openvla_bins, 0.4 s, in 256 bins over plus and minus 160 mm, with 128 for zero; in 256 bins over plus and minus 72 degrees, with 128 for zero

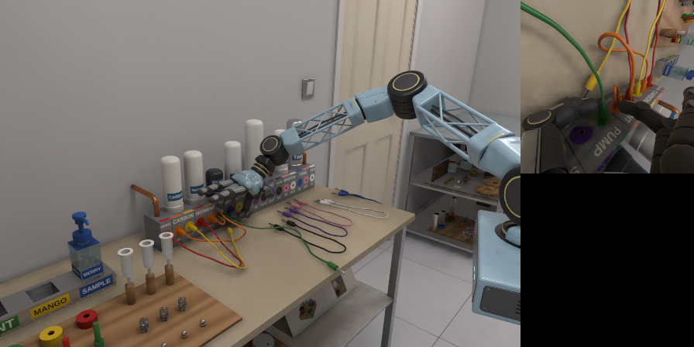R -113 141 1309, -59 79 -18, -47 -51 -72, 31, tips 0 -27 158, 30 124 157, 0 27 160, -30 124 157. Base. Camera 1415, 0 -95 -33

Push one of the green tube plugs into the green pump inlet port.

162 87 109 144 132 115 44 128 129 128 128 128 128 128 124 128 128 128 128 128 128 128
